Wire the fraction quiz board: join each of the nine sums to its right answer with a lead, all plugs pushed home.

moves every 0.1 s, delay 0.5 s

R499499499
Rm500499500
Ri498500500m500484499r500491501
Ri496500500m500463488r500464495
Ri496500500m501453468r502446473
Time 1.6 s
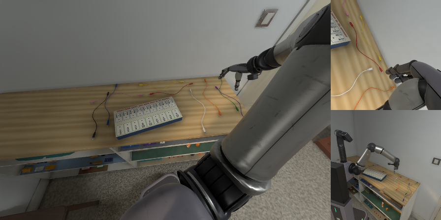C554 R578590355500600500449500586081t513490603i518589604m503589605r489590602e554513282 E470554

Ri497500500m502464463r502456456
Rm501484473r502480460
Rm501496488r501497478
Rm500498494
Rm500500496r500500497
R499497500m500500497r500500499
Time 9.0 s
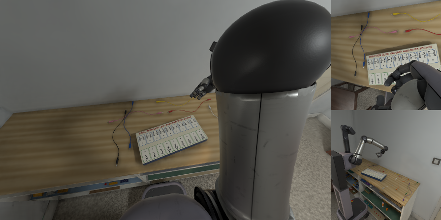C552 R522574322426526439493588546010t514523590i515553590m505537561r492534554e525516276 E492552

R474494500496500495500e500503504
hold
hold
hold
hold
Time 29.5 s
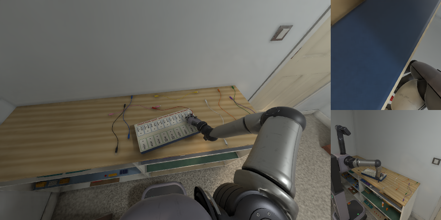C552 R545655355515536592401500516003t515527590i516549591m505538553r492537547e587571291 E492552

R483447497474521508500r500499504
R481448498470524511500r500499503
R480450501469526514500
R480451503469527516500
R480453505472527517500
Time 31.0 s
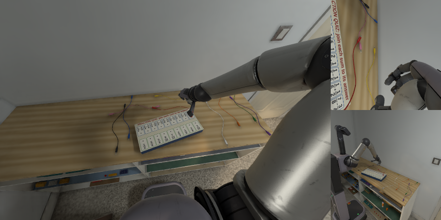C552 R530611349528592526431500572013t514522590i514557591m505537562r492534555e557516276 E492552

B500501501
B501510505
B503525513
B505539520
B506546524
B505544524
B504534519
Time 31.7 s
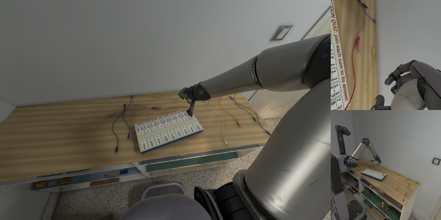C552 R530611350527593526432500573013t514522590i514557591m505537562r492534555e555516276 E492552

B502519511
B502510506
B504517509
B507531517
B509543524
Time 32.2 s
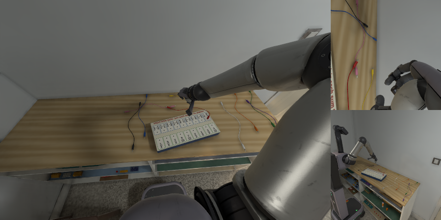C552 R530611349528593526432500573013t514522590i514557591m505537562r492534555e557516275 E492552

B509545525
B508539521
B505525514
B502510506
hold
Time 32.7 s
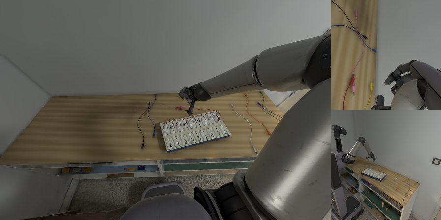C552 R528611350526593526432499573013t514522590i514557591m505537562r492534555e552516276 E492552

hold
hold
hold
hold
hold
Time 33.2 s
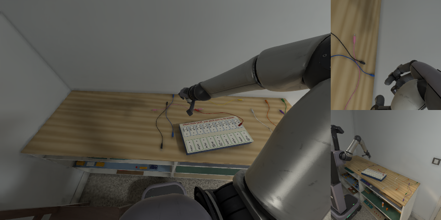C552 R530611350528593526432500573013t514522590i514557591m505537562r492534555e557516275 E492552

hold
R499499500
R495499505501501500500
R488498515503502501500
R477497529506504502500e493511519
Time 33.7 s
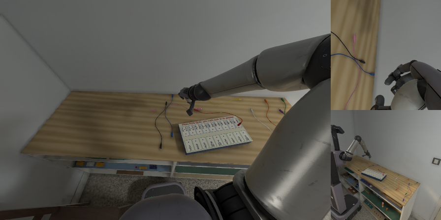C552 R530611350527593526432500573013t514522590i514557591m505537562r492534555e556516276 E492552

R464496542508506504500e490518528
R452497551509509506500e486526536
R443500553508512509500e483533541
R437505550506516512500e481541543
R436511542501519515500e481548542
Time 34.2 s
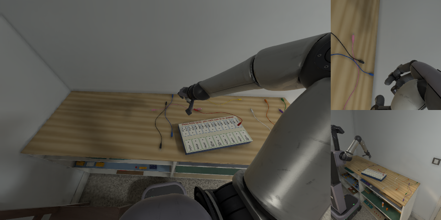C552 R528611352527593526432499574013t514522590i514557591m505537562r492534555e554516277 E492552

R440517532495522517500e482553539
R447523521489523517500e483554534
R456527511485523517500e484552528
R465528503483520515500e486547521
R475526498483516513500e489538514
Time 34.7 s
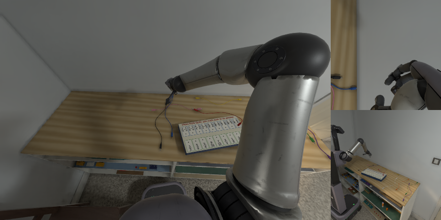C552 R509611372523592533444485582013t514522590i514557591m505537562r492534555e547527291 E492552

R483519496487511510500e492527509
R490511496492507506500e495516505
R495505497
hold
hold
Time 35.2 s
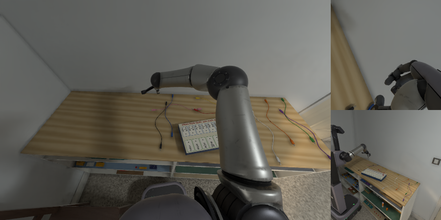C552 R487620380508599513477489597013t514522590i514557591m505537562r492534555e540549305 E492552

hold
R499507499
R500518499
R499533499
R500545499
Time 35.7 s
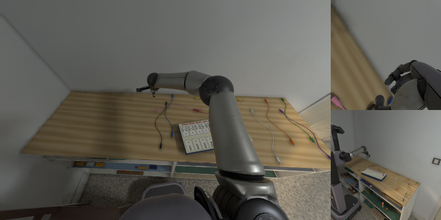C552 R482626379500600500488500599013t514522590i514557591m505537562r492534555e538556307 E492552

R500552499
R500552499
R499544498
R499533498
R499519499
R500509499500500500500
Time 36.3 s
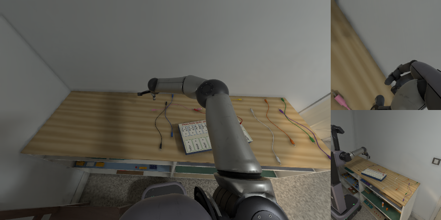C552 R482635379500600500488500599013t514522590i514557591m505537562r492534555e536561308 E492552

hold
hold
hold
R497507498
R495517497500501500500
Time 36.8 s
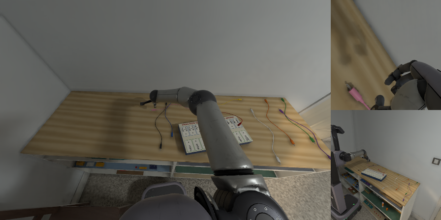C552 R482653379500600500488500599013t514522590i514557591m505537562r492534555e532571309 E492552

R494529497500502500500
R493535497500503500500
R495533498
R497526498
R499516499
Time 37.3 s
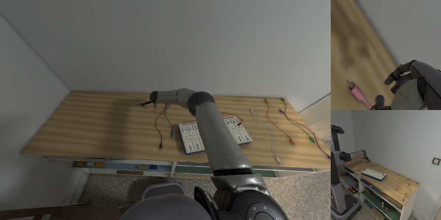C552 R482655379500600500488500599013t514522590i514557591m505537562r492534555e532572309 E492552

R500508499t500504500i500496500
R500503499t500505500i500495500
R499501499
Ri501495500
R499499499i501495500
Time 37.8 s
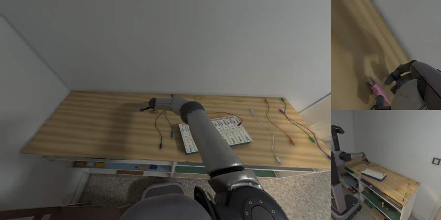C552 R480668378500600499490501600013t514522590i514557591m505537562r492534555e526583308 E492552

R500498499t500501500i501495500
R500497499t500502500i500495500
R500492499t500499500i500499500
R500489499t501505497i501494496m500500499r500500499
R500490499t502512493i503489492m500500497r500500497
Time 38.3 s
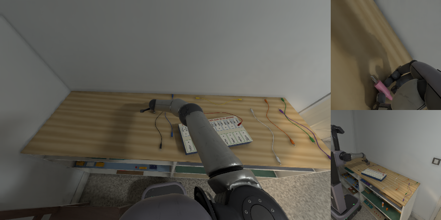C552 R480669378500600500490500600005t515526590i515552591m505537562r492534555e525585307 E492552

R500494499t502516491i503486490
Ri503487492m500500497
Rt502516492i503485491m500500497r500500498
Rt502515493r500500498
Rm500500497r500500498
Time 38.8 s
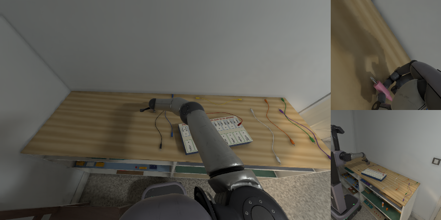C552 R480667378500600500490500600002t515527590i516547591m505537561r492534555e526583308 E492552

Rr500500498
hold
Rm500500498r500500498
R500495499
R499486499501498499500
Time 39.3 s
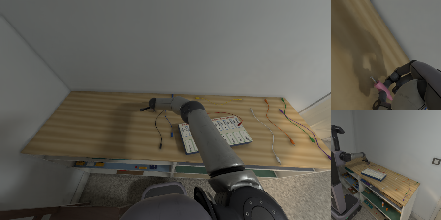C552 R480666378500600500490500600000t515529589i516547591m505537557r492534551e526582308 E492552

R497472498501494496500m500501499r500501499
R493457496503486491500
R486443493504479487500
R478434489506474485500
R472430486507473484500r500501499
R467429483509473484500
